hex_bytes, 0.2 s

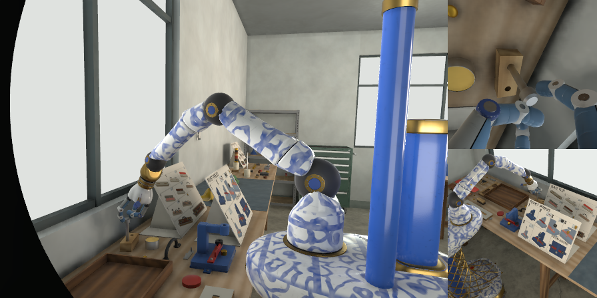R -341 365 1037, -41 90 15, -84 -44 32, 31, tips 0 17 122, 23 14 146, -23 13 147. Base. Camera 485, 0 9 100, 100 -2 0

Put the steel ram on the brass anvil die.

807804831800800800C78800800800800800800800800800800800800
